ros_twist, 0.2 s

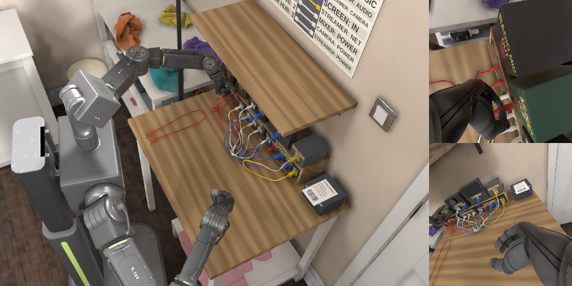R 428 -125 185, -21 86 -47, 91 0 -41, 18, tips 12 24 105, 20 55 105, 5 54 106, -8 34 56, -18 33 50. L 651 390 113, 67 -63 -40, 17 -38 91, 1, tips 14 -28 90, 16 -46 92, 6 -38 53, -8 -36 47, -18 -35 43. Base. Camera 185 -823 1395, 19 59 -78, 97 -25 4

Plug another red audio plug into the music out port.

right_twist: {linear: {x: 0.000, y: 0.000, z: 0.000}, angular: {x: 0.00, y: 0.00, z: 0.00}}
right_gripper: {position: 0.018}
right_thumb: {thumb_x: 0.000, thumb_y: 0.000, thumb_z: 0.000}
right_index: {index_x: 0.000, index_y: 0.000, index_z: 0.000}
right_middle: {middle_x: 0.000, middle_y: 0.000, middle_z: 0.000}
right_ring: {ring_x: 0.000, ring_y: 0.000, ring_z: 0.000}
right_little: {little_x: 0.000, little_y: 0.000, little_z: 0.000}
left_twist: {linear: {x: 0.020, y: 0.005, z: 0.004}, angular: {x: 0.00, y: 0.00, z: 0.00}}
left_gripper: {position: 0.000}
left_thumb: {thumb_x: 0.006, thumb_y: -0.021, thumb_z: -0.016}
left_index: {index_x: 0.007, index_y: 0.020, index_z: -0.020}
left_middle: {middle_x: 0.000, middle_y: 0.000, middle_z: 0.000}
left_ring: {ring_x: 0.000, ring_y: 0.000, ring_z: 0.000}
left_little: {little_x: 0.000, little_y: 0.000, little_z: 0.000}
cmd_vel: {linear: {x: 0.000, y: 0.000}, angular: {z: 0.00}}
